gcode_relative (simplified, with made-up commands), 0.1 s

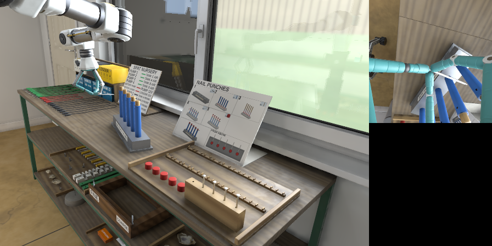R 495 -611 157, -4 -10 -99, -23 -97 10, 4, tips 0 -9 165, 7 2 167, -8 2 167. Base. Camera -739 -121 509, 71 -62 -34, -64 -76 4

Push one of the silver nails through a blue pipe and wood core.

G91 G1 X0.0 Y0.0 Z0.0 A0.0 B0.0 C0.0 S0.0
